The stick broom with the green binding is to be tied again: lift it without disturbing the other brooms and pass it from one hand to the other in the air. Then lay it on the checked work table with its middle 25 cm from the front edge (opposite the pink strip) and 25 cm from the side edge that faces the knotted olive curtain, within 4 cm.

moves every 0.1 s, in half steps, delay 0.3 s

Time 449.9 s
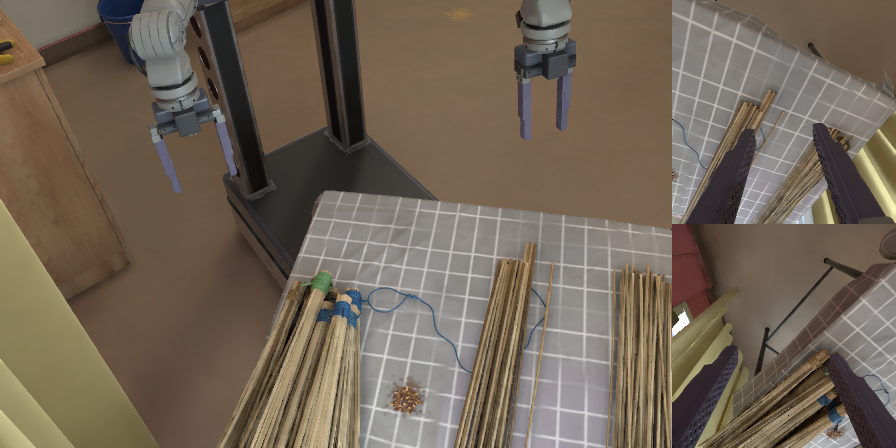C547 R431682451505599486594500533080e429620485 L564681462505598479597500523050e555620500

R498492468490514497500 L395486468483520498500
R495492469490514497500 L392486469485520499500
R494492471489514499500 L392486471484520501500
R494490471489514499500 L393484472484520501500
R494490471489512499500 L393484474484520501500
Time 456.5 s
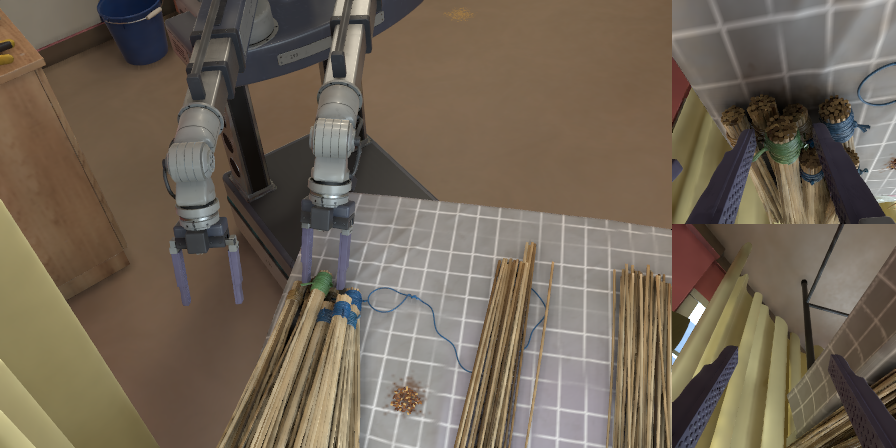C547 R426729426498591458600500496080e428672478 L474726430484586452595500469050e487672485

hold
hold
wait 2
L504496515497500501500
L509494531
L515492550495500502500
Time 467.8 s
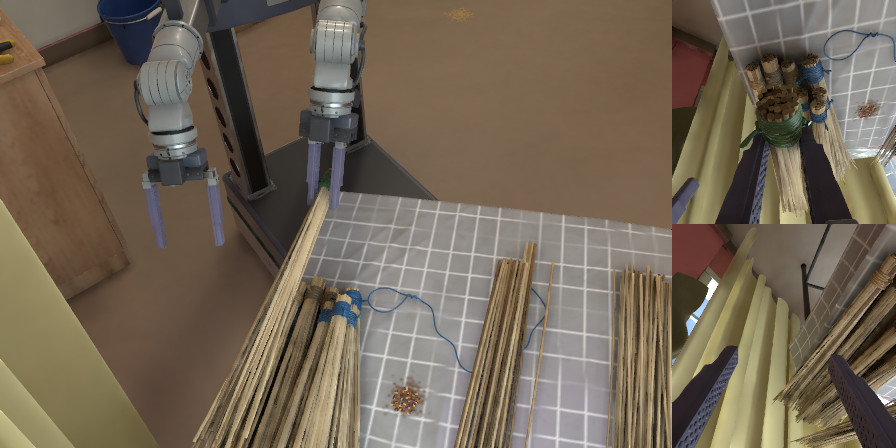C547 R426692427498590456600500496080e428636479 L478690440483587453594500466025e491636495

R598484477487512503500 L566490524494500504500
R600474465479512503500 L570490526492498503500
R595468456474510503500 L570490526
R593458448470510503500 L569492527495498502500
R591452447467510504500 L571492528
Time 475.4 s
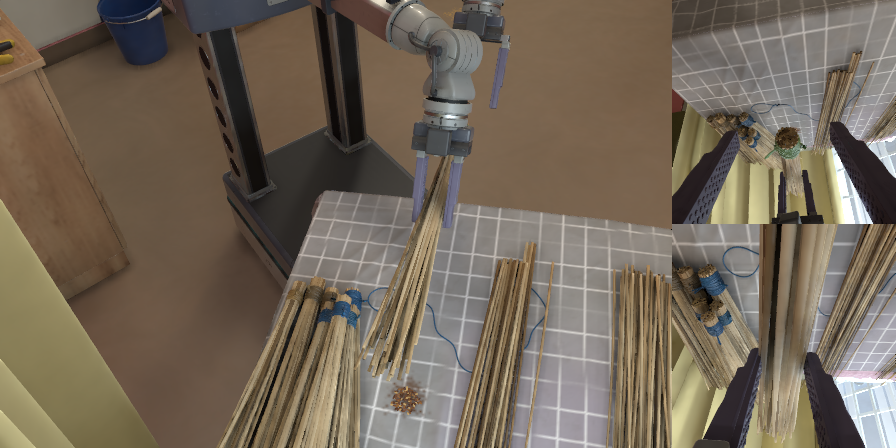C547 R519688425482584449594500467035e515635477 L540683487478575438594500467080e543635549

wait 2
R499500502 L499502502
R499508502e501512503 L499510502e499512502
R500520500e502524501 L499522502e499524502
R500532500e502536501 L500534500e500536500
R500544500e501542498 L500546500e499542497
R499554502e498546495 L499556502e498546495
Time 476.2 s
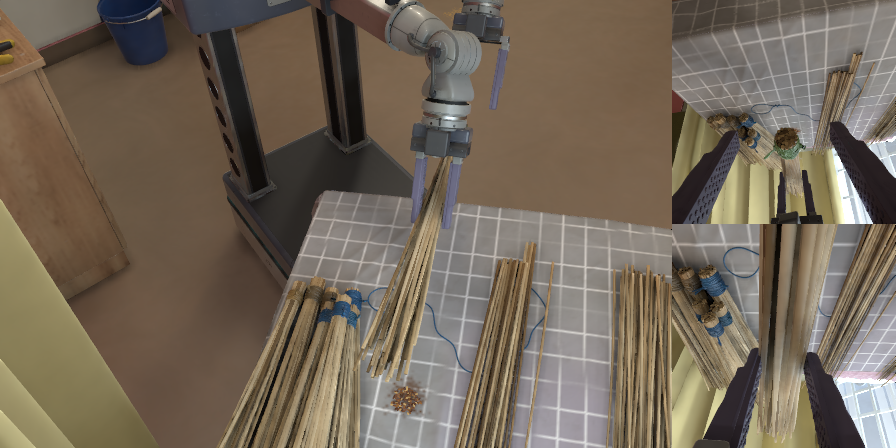C547 R518689425482584449594500467035e515636477 L539684487478575438594500467080e543636549

R499556502e499546493 L499558502e498546495
R499552502e499546497 L499554502e499546497
R500552500e501546498 L500552500e500546500
R500550500e500546500 L502550501e500546500
R499552502e501546498 L502552501e500546500
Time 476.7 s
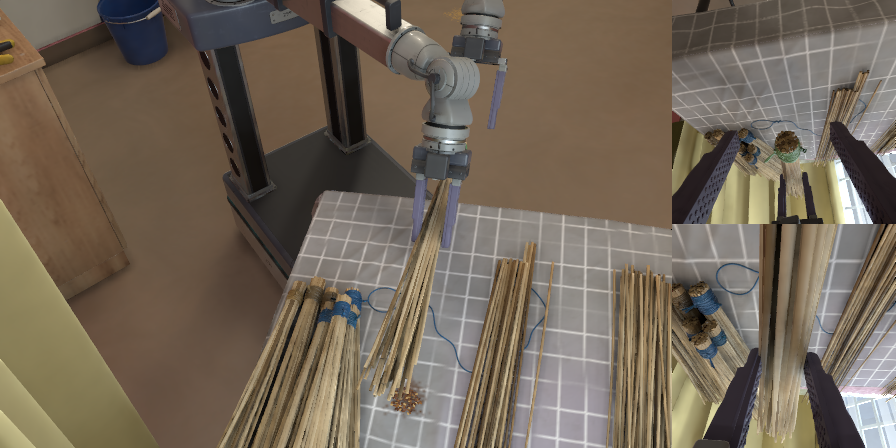C547 R518701425483585450594500467035e515647477 L539695487478576439594500467080e543647548

R499550502e500546500 L499550502e500546500
R499550502e500546500 L499552502e498546499
R500550500e502546501 L499550502e498546499
R502552501e501546498 L499552502e498546499
R500550500e502546501 L500550500e500546500
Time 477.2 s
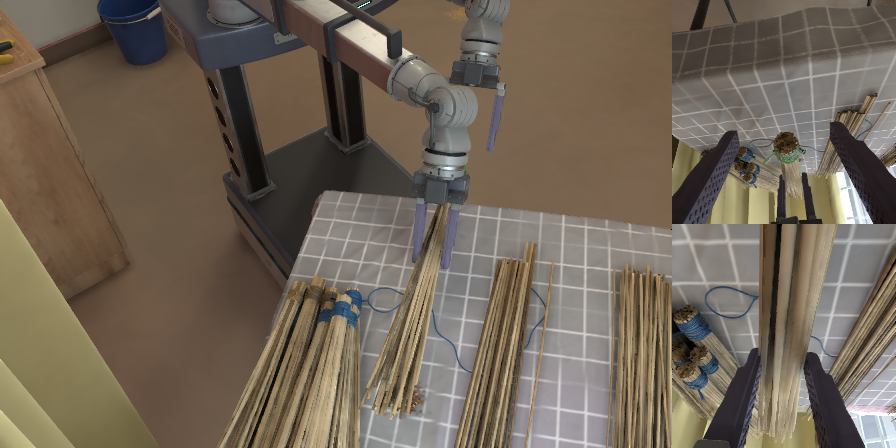C547 R518713425483585450594500467035e515660477 L540708487478576439594500467080e543660548

R499550502e500546500 L500550500e500546500
R499546502e501546503 L500546500e501546503
R499536502e503544508 L499536502e501544507
R500520500e502528505 L499522502e500528504
hold
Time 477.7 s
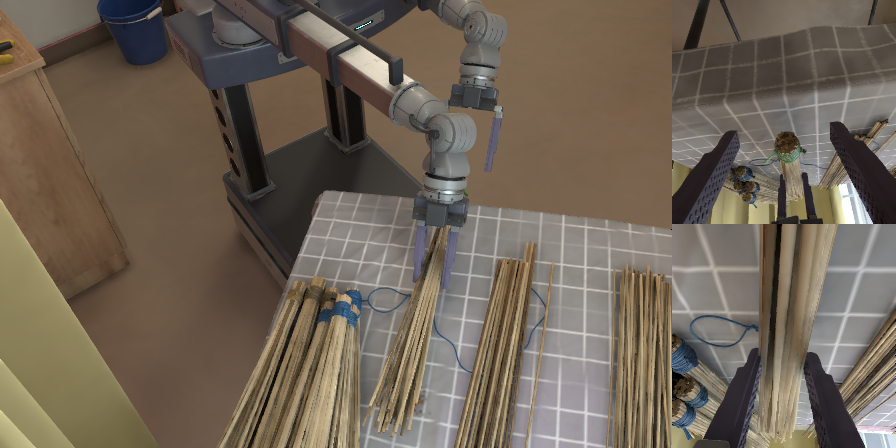C547 R518726425483585450594500467035e515672477 L540720487478576439594500467080e543672548

hold
R499496502
R499498502
R499500502 L500500500
R500502500 L500504500
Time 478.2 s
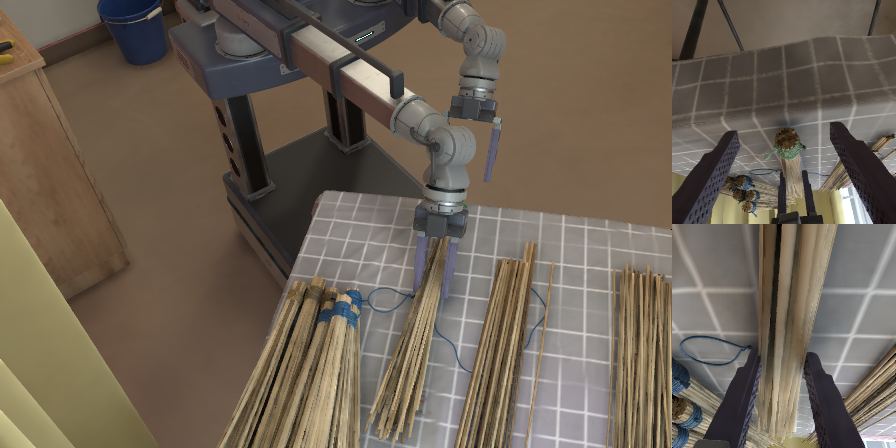C547 R518731425482584449594500467035e515678477 L539726488478575438594500467080e543678549

R500504500 L500506500
R500504500 L499506502
R499506502 L499506502
R499506502 L499506502
R499504502 L500506500
R500502500 L502504501
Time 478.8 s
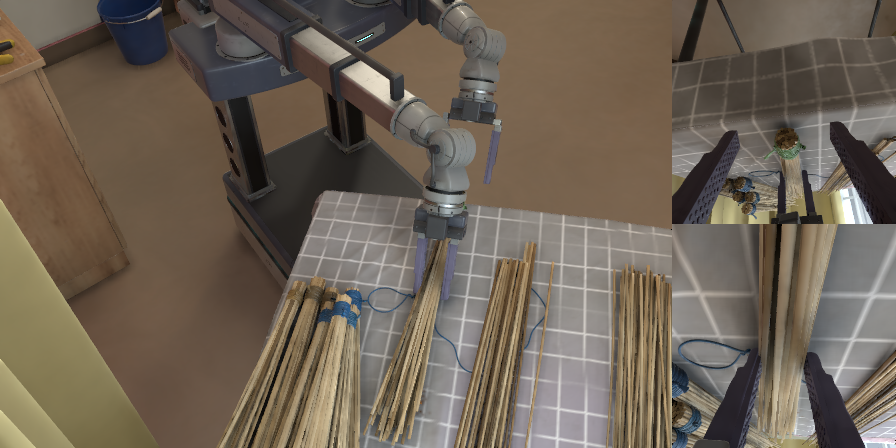C547 R518732425482584449594500467035e515679477 L539727487478575438594500467080e543679549

R500496500 L500498500
hold
hold
R499498502 L499498502
hold
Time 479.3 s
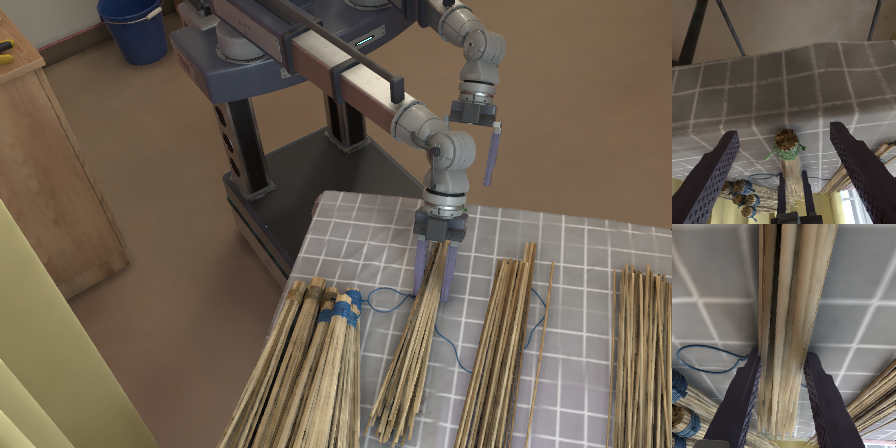C547 R518734425482584449594500467035e515681477 L540728488478575438594500467080e543681549

hold
R500498500500500500521
hold
hold
R499498502
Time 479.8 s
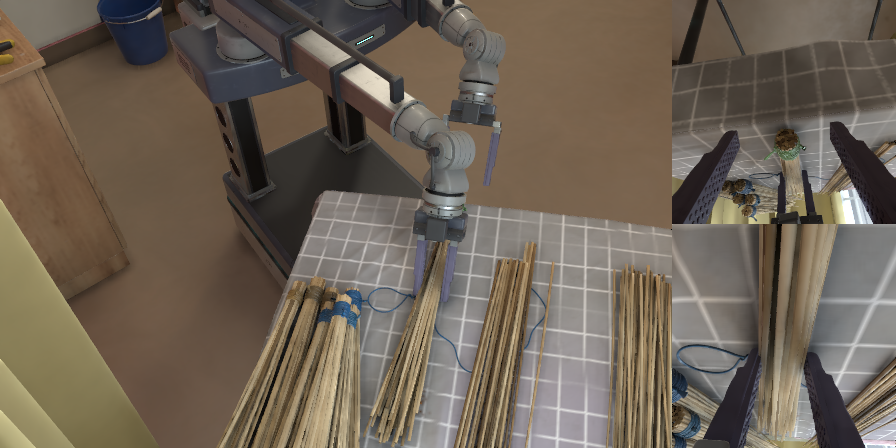C547 R518733425482584449594500467035e515681477 L539728487478575438594500467080e543681549

hold
hold
hold
hold
hold
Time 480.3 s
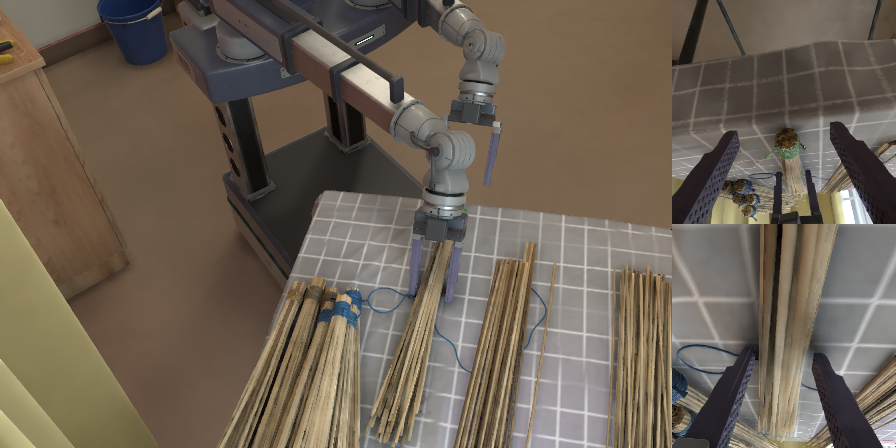C547 R518733425482584449594500467050e515681477 L539728487478575438594500467080e543681549

hold
R500496500 L500496500
R500486500e500488500 L500486500e500488500
R500470500e500472500 L499470502e500472500
R499454502e499458502 L499454502e499458502
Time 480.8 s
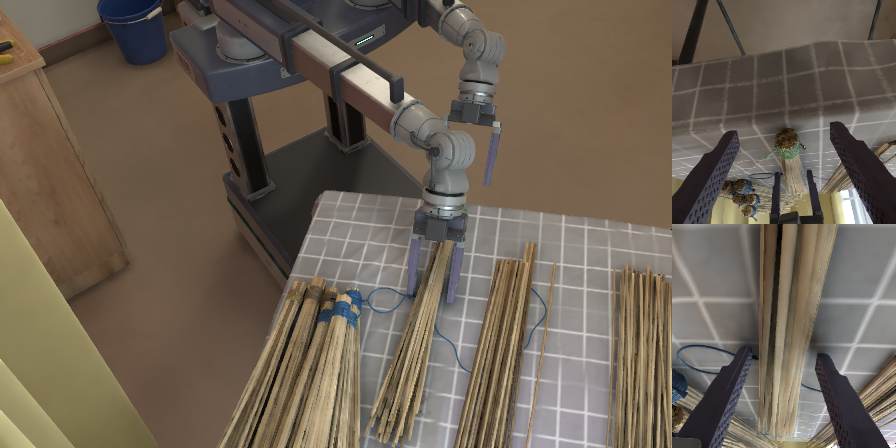C547 R518733425482584449594500467056e515681477 L539728487478575438594500467080e543681549

R499444502e502454505 L499444502e500454504
R499438502e503452508 L500438500e502452505
R500440500e502454505 L500440500e502454505
R500442500e501454503 L500444500e501454503
R500444500e502454501 L499446502e499454502
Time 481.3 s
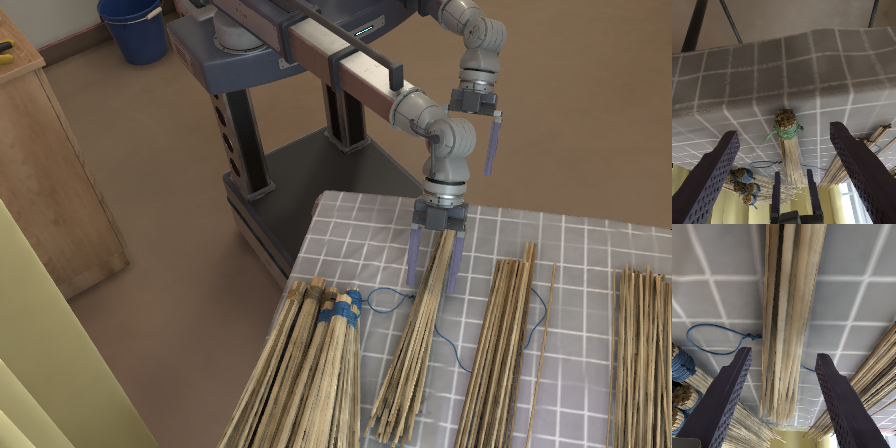C547 R518726425482584448594500467056e515673478 L539720488478575438594500467080e543673549

R499442502e501454503 L499444502e501454503
R499444502e501454503 L499446502e500454500
R500446500e500454500 L500446500e500454500
R500452500e500454496 L500452500e500454496
R500464500e498462495 L500466500e498462495
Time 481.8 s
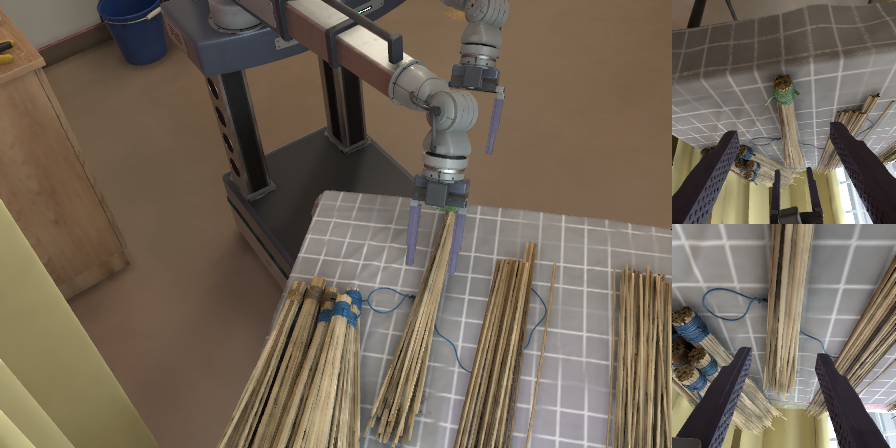C547 R518714425482583447594500467056e515661478 L539708488477574437594500467080e543661550

L500482500
hold
hold
hold
hold
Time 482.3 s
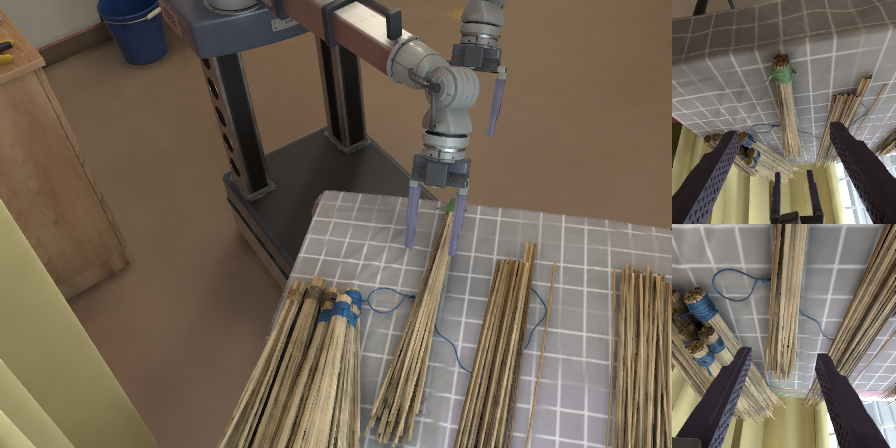C547 R518703425482584449594500467056e515651477 L539698487478575438594500466080e543651549

hold
hold
hold
hold
hold
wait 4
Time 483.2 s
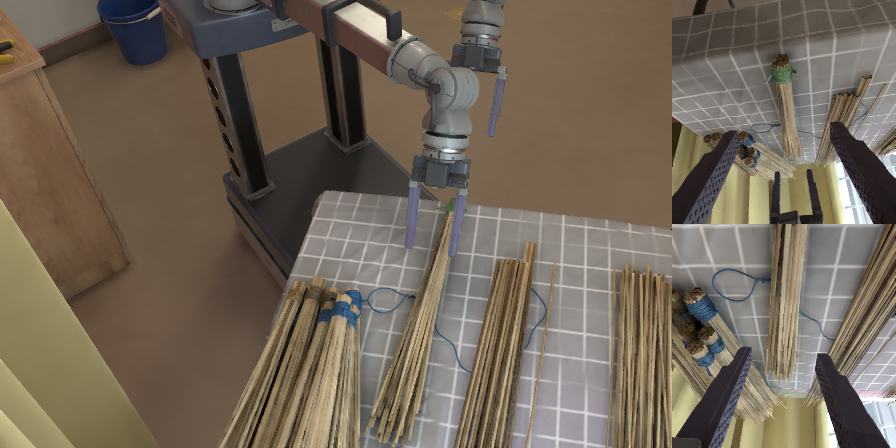C547 R518704425482584449594500467056e515651477 L539698487478575438594500467080e543651549

hold
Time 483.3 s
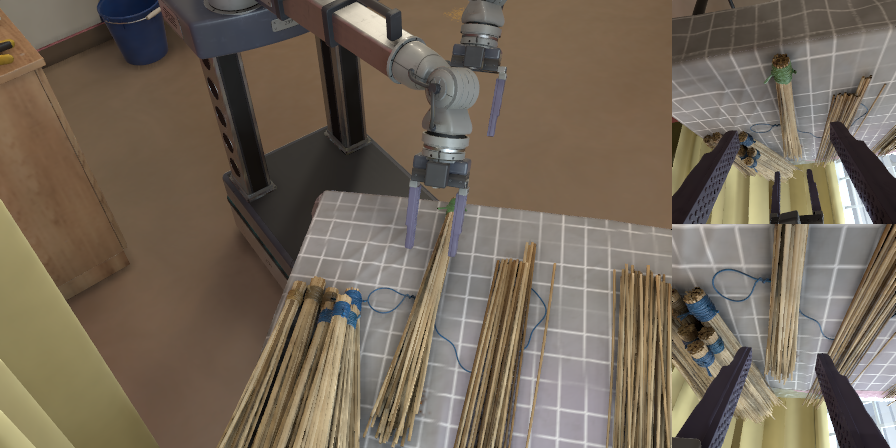C547 R518704425482584449594500467056e515651477 L539698487478575438594500467080e543651549

hold
hold
hold
hold
hold
hold
hold
hold
L499498502
done
